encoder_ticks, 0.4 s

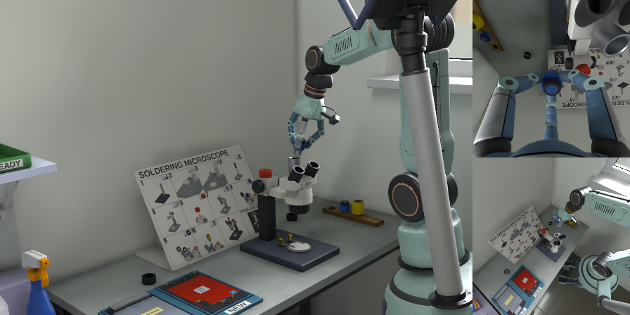R joints 37 -17 118 13 53 -75, 315 -193 300, 30 -12 -95, 80 57 18, 27, tips 0 -21 147, 19 11 146, -19 11 146. Torso joints 195. Base. Camera -147 1405 673, 37 -90 -24, -93 -37 -4
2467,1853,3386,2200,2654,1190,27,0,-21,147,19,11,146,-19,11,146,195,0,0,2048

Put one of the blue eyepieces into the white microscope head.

2322,1878,3273,2107,2789,1397,13,0,-4,139,-2,0,134,3,-2,135,195,0,0,2048
